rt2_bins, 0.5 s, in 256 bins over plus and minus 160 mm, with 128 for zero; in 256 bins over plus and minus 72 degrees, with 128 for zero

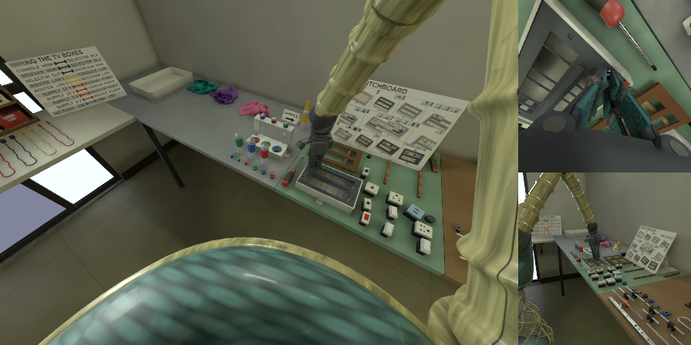R 668 -47 58, 4 -13 -99, 97 23 1, 8. Base. Camera 122 23 602, 60 20 -77, 31 -95 0

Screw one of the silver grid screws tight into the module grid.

0 117 131 128 128 128 38 255 128 128 128
